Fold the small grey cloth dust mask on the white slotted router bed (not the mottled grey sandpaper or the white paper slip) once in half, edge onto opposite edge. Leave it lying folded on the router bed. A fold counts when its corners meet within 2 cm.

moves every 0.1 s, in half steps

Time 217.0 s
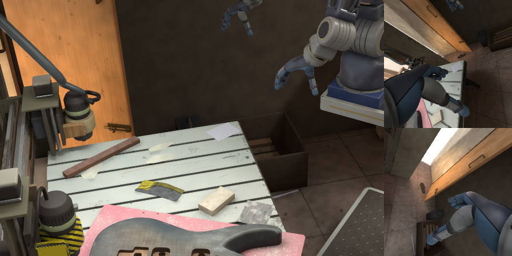C533 R519726732500600500419500558080t513490603i518589604m503590605r489590602e603626718 L554720624500600500582500442081t513510603i518411604m503411605r489410602e601615654

R503498500 L503498500
hold
Li501500500r500509501
Lm501500500r500536496
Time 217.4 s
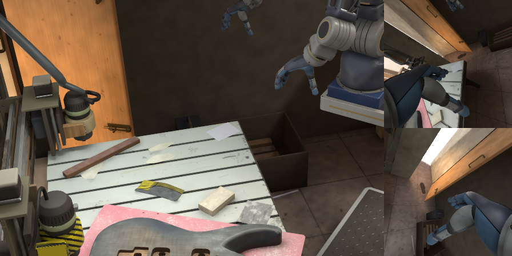C533 R519726732500600500419500558080t513490603i518589604m503590605r489590602e603626718 L554720624500600500582500442081t513510603i518411604m503411605r489412602e601615654

Li502500500m502500500r502554473
Lr502545457
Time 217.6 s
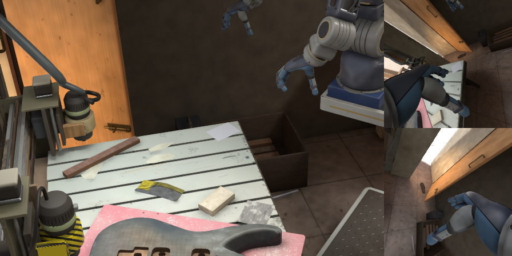C533 R519726732500600500419500558080t513490603i518589604m503590605r489590602e603626718 L554720624500600500582500442081t513510603i519411604m504411605r489445597e601615654

Lr502522462
Lr501504480
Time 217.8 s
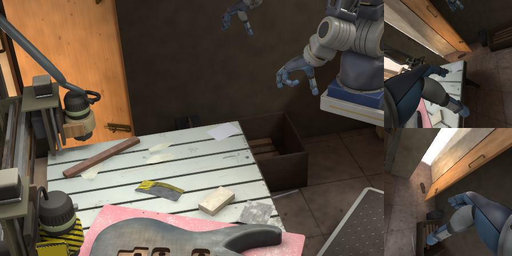C533 R519726732500600500419500558080t513490603i518589604m503590605r489590602e603626718 L554720624500600500582500442081t513510603i520411604m505411605r491467565e601615654

Lr500501493
Lt500499500i500501500m500501500r500499495
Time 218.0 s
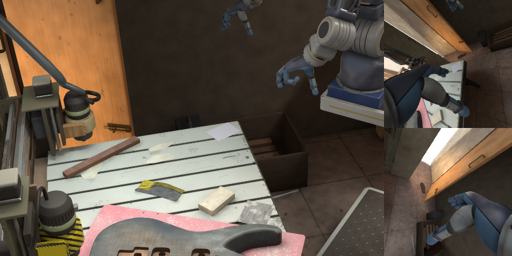C533 R519726732500600500419500558080t513490603i518589604m503590605r489590602e603626718 L554720624500600500582500442081t513511603i520411604m505411605r492467559e601615654

L485500492t500488501i500515501m500512500
L462500483500498500500
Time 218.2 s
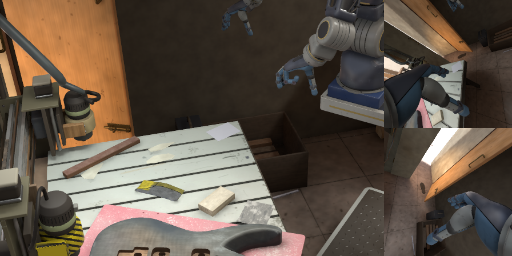C533 R519726732500600500419500558080t513490603i518589604m503590605r489590602e603626718 L553720623500600500582500443081t513508604i520415605m505413605r491466556e600615653

L442500475t500486501i500513500m500512500
L433500473500496500500t500488500i500511500m500512500
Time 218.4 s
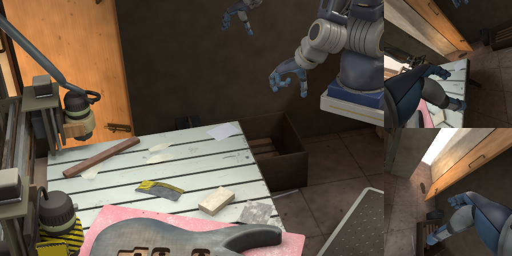C533 R519726732500600500419500558080t513490603i518589604m503590605r489590602e603626718 L546721621501600500582500443062t513499604i520426605m505422605r491466556e597616650

L427502471t500487500i500511500m500512500
L421504468500496503500t500494500i500505500m500511500
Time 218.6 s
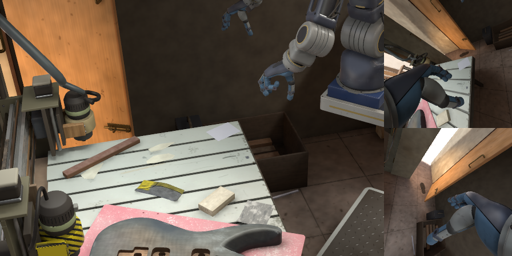C533 R519726732500600500419500558080t513490603i518589604m503590605r489590602e603626718 L538721618501600500583499444047t513491605i520432605m505430605r491466556e592617647

L418508466500496503500t500495500i500504500m500505500
L414512465499496502500t500497500i500502500m500504500
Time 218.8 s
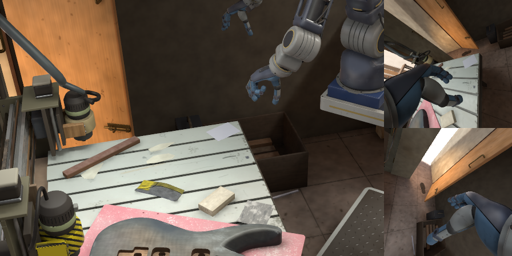C533 R519726732500600500419500558080t513490603i518589604m503590605r489590602e603626718 L528722614500600501584500446041t513488605i520435605m505435605r491466556e586620643

L413514463500496500500t500497500
L410516463500496500500t500495499i500503499m500504499
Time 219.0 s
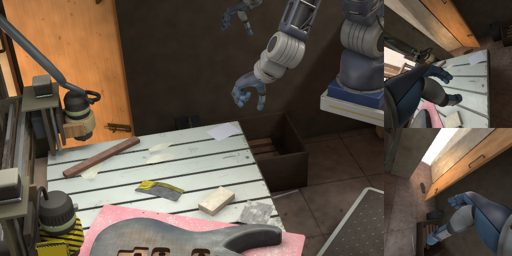C533 R519726732500600500419500558080t513490603i518589604m503590605r489590602e603626718 L518724611501600501585500447037t513486605i520436605m505436605r491466556e579623639

L408520462499494502500t501484497i499509499m500508498r500500498
L408526462499494502500t500499500i501500500m500499500r501500500
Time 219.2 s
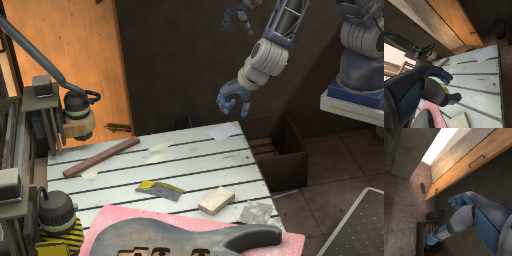C533 R519726732500600500419500558080t513490603i518589604m503590605r489590602e603626718 L508726607501600500586499448029t513481604i520439605m505440605r491466555e571628635

L410530461500496503500i500498501m500497501r500500501
L411532462500496503500r500500501
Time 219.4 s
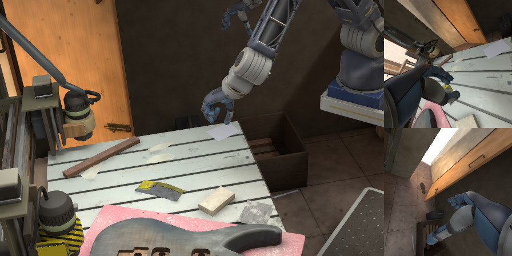C533 R519726732500600500419500558080t513490603i518589604m503590605r489590602e603626718 L497730602500600500586500450030t513481604i520439605m505438605r492466555e564634631

L416536466499494502500i500498500
L419540468
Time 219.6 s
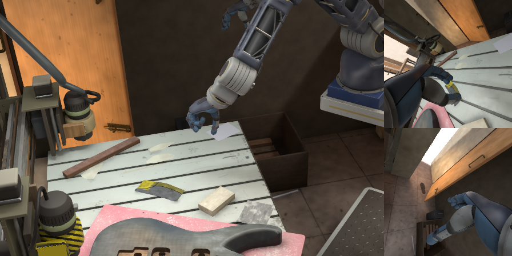C533 R519726732500600500419500558080t513490603i518589604m503590605r489590602e603626718 L487734599500600500587500452034t513484604i520437606m505437605r492466556e557640628

L424542468500496500500t500501500
L429544469500496500500
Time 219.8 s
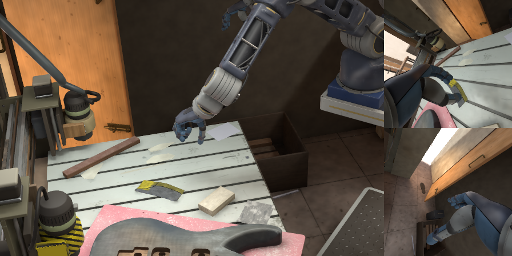C533 R519726732500600500419500558080t513490603i518589604m503590605r489590602e603626718 L478739595501600500588500453035t513484604i520437605m505437605r492466556e551648625

L436546473499496502500
L442546475500496503500
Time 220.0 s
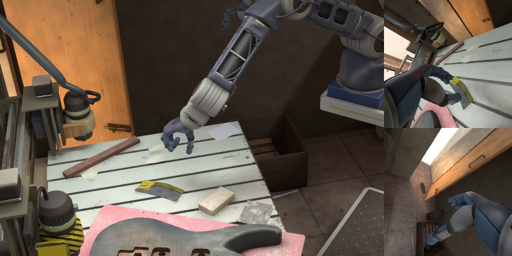C533 R519726732500600500419500558080t513490603i518589604m503590605r489590602e603626718 L471744592501600500589499454035t513484604i520437605m505437605r492466556e545656622

L449542476500496503500
L453540480499496502500
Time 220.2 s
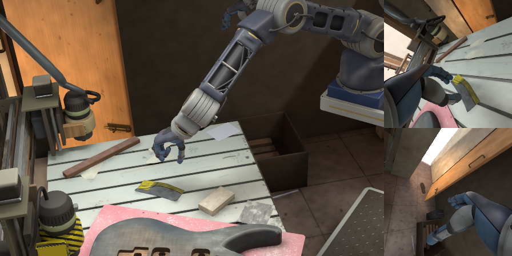C533 R519726732500600500419500558080t513490603i518589604m503590605r489590602e603626718 L464749590500600501589500455035t513484604i520437605m505437605r492466556e541664620

L467530487
L485516492
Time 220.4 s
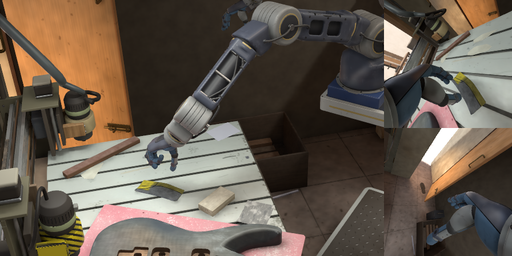C533 R519726732500600500419500558080t513490603i518589604m503590605r489590602e603626718 L460753588500600500590500456035t513484604i520437605m505437605r492466556e539671619

L495506496
hold
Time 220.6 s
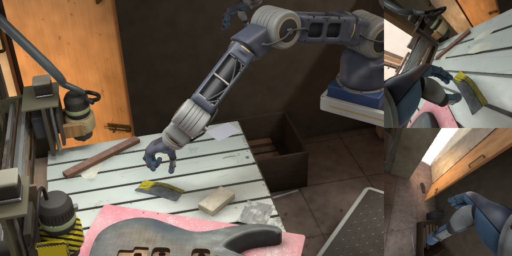C533 R519726732500600500419500558080t513490603i518589604m503590605r489590602e603625718 L459754588500600500590500456035t513484604i520437605m505437605r492466556e538672619

hold
hold
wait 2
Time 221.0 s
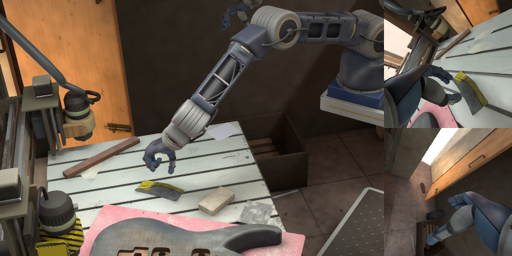C533 R519726732500600500419500558080t513490603i518589604m503590605r489590602e603626718 L459754588500600500590500456035t513484604i520437605m505437605r492466556e538672619

L503494500
hold
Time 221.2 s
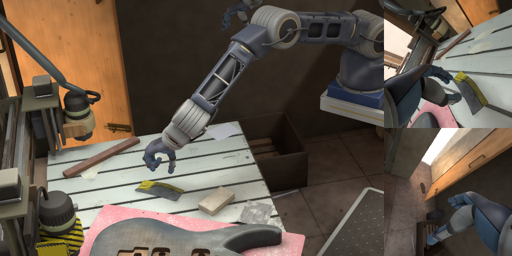C533 R519726732500600500419500558080t513490603i518589604m503590605r489590602e603626718 L459754588500600500590500456035t513484604i520437605m505437605r492466556e538672619

hold
L503500500
L500514503
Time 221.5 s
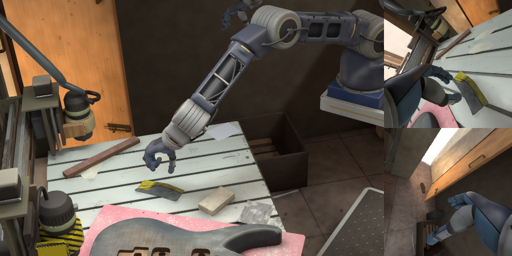C533 R519726732500600500419500558080t513490603i518589604m503590605r489590602e603626718 L459754588500600500590500456035t513484604i520437605m505437605r492466556e538672619

L496530507
L492540512
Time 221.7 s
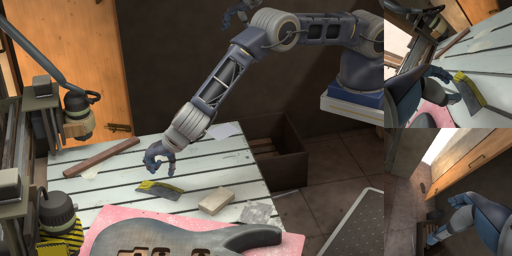C533 R519726732500600500419500558080t513490603i518589604m503590605r489590602e603626718 L459758589500600500590500456035t513484604i520437605m505437605r492466556e537674619

L492546512
L494544510
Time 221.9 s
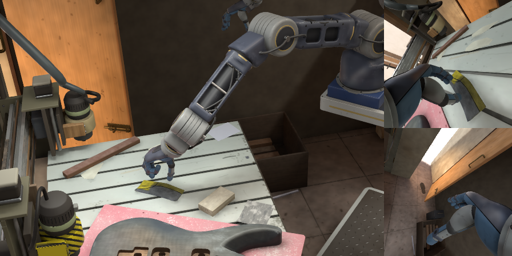C533 R519726732500600500419500558080t513490603i518589604m503590605r489590602e603626718 L458763590500600500590500456035t513484604i520437605m505437605r492466556e536677619

L496538507
L499528504
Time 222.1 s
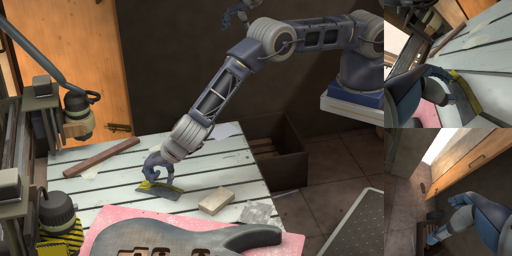C533 R519726732500600500419500558080t513490603i518589604m503590605r489590602e603626718 L457768591500600500590500456035t513484604i520437605m505437605r492466556e535681618

L500518500
L501514498
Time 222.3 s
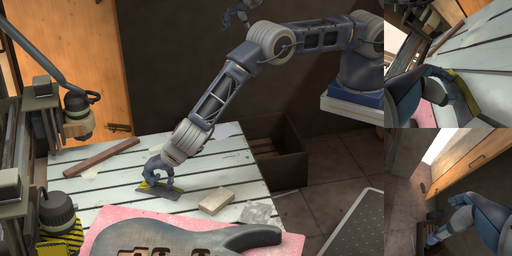C533 R519726732500600500419500558080t513490603i518589604m503590605r489590602e603625718 L457770591500600500590500456035t513484604i520437605m505437605r492466556e535682618

L503512500
hold
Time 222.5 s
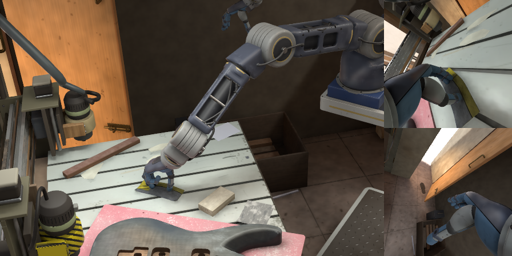C533 R519726732500600500419500558080t513490603i518589604m503590605r489590602e603626718 L457772591500600500590500456035t513484604i520437605m505437605r492466556e535684618

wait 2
L502500501
L502502501
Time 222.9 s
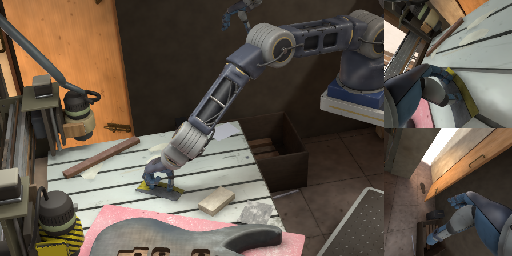C533 R519726732500600500419500558080t513490603i518589604m503590605r489590602e603626718 L456772591500600500590500456035t513485604i520437605m505437605r492466556e535684618

L503502500
L503502500
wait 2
L503504500t500495500i500504500m500505500
hold
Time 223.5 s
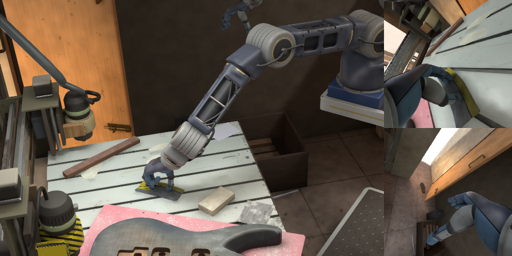C533 R519726732500600500419500558080t513490603i518589604m503590605r489590602e603626718 L456772591500600500590500456032t513483604i520439605m505439605r492466556e535684618

Li500505500m500505500
L504502501t500495500i500505500m500505500
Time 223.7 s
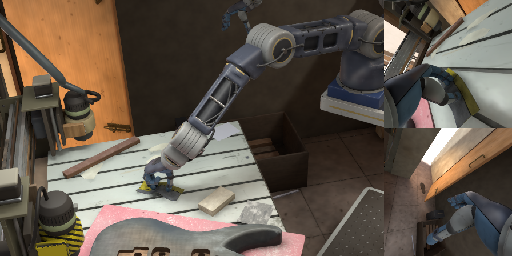C533 R519726732500600500419500558080t513490603i518589604m503590605r489590602e603626718 L456772591500600500590500456027t513481604i520441605m505442605r492466556e535684618

L504500501i500505500m500505500
L503498500t500496500i500505500m500505500
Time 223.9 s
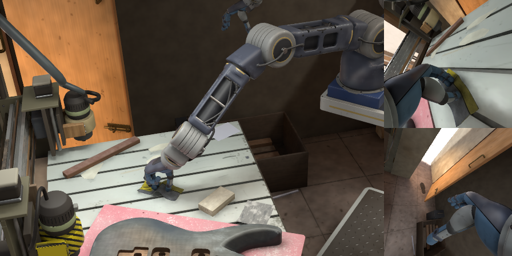C533 R519726732500600500419500558080t513490603i518589604m503590605r489590602e603626718 L457772591500600500590500456022t512479605i520444605m505445605r492466556e535684618

L503494500t500495500i500505500m500505500
L503490500t500495500i500505500m500505500
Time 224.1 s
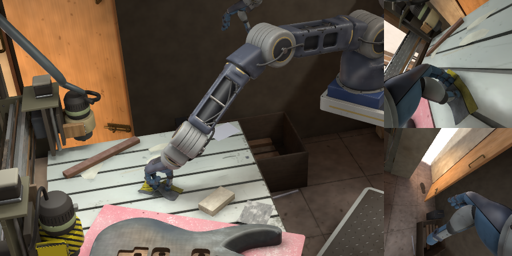C533 R519726732500600500419500558080t513490603i518589604m503590605r489590602e603626718 L457771591500600500590500456017t513477605i520447605m505448605r492466556e535684618

L502486501t500495500i500505500m500505500
L502484501t500495500i500505500m500505500
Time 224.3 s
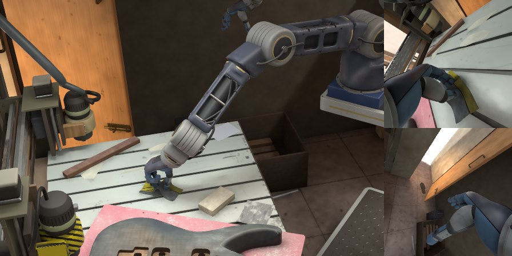C533 R519726732500600500419500558080t513490603i518589604m503590605r489590602e603626718 L457770591500600500590500456012t513474605i520450605m505451605r492466556e535683618

L502482501t500495500i500505500m500505500
L503482500t500495500i500506500m500506500
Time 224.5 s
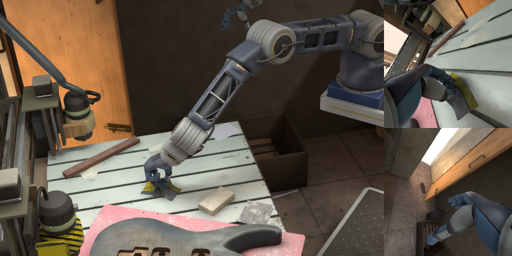C533 R519726732500600500419500558080t513490603i518589604m503590605r489590602e603626718 L457768591500600500590500456006t513472605i520453606m505453606r492466556e535681618

L503482500t500494500i500506500m500506500
L503478500502500501500t500494499i500506499m500506499
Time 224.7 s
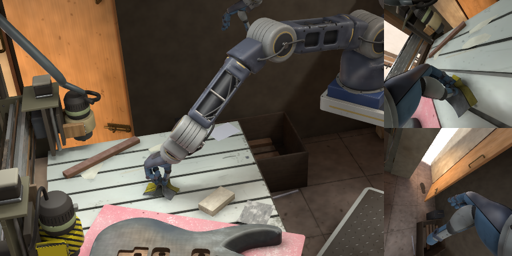C533 R519726732500600500419500558080t513490603i518589604m503590605r489590602e603625718 L457767591500600500590500456002t513470605i521456606m505456606r492466556e535680618

L500470500505500510500t500493499i500507498m500506499
L500466500508500518500t500492499
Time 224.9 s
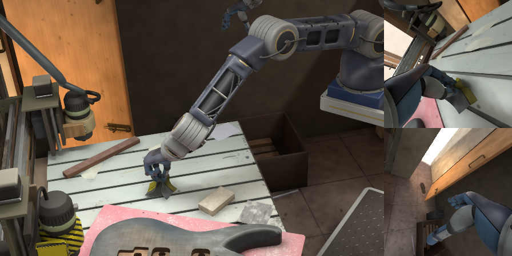C533 R519726732500600500419500558080t513490603i518589604m503590605r489590602e603626718 L456763591495600502590505456000t512470606i521458605m506458606r492466556e537678617

L502468501512500526500t500493498i498503499m500503498
L500470503515500532500t501488496i497505498m499506497r500500497e532486467
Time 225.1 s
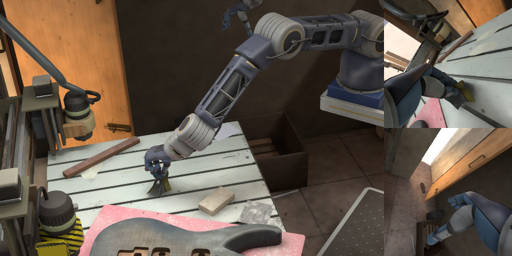C533 R519726732500600500419500558080t513490603i518589604m503590605r489590602e603626718 L456760591485599507589517457000t512470606i521458606m506458606r492466556e540676614

L499476502515500532500t501487496
L497484503516500533500i498506498
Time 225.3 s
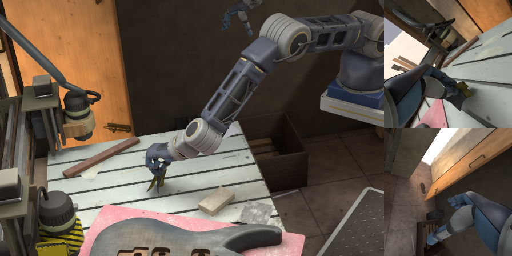C533 R519726732500600500419500558080t513490603i518589604m503590605r489590602e604626718 L455758592473595513586530458000t512470605i520458605m506458606r492466553e543675610

L497496500516500533500r500500498
L497504500515500532500r500500498
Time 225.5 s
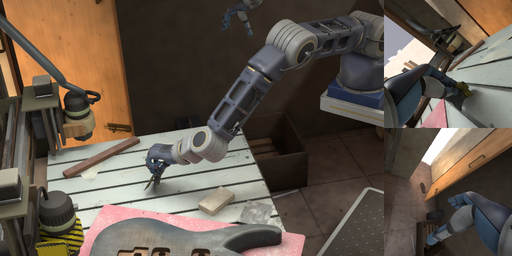C533 R519726732500600500419500558080t513490603i518589604m503590605r489590602e604626718 L454758592462590519581543460000t512470606i520458605m506458606r492466552e546678605

L499502502508500521500r500500498
L503498500r500500498
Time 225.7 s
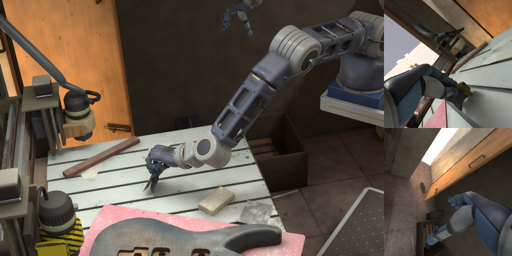C533 R519726732500600500419500558080t513490603i518589604m503590605r489590602e604626718 L453758592456587521578549462000t512470606i520458605m505458606r492466551e548681602

Lr500500498
Lr500499498
hold
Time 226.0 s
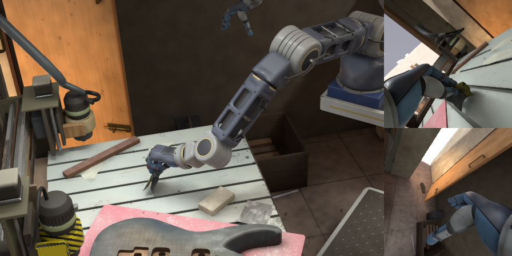C533 R519726732500600500419500558080t513490603i518589604m503590605r489590602e604626718 L454758592456587521578549462000t512470606i520458605m505458606r492466549e548681602

hold
L502504501505500510500t502479492i497509496m499510494
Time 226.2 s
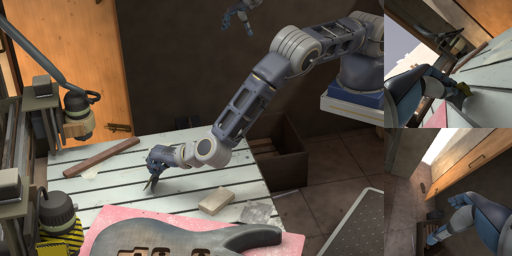C533 R519726732500600500419500558080t513490603i518589604m503590605r489590602e604626718 L454758592455587522578549462000t512470606i520458605m505458606r492465549e548681602

L503514500511500523500t504470486i495514493m498514491r500499500
L510520495511500523500t505467484i494515493m498516490r500499499
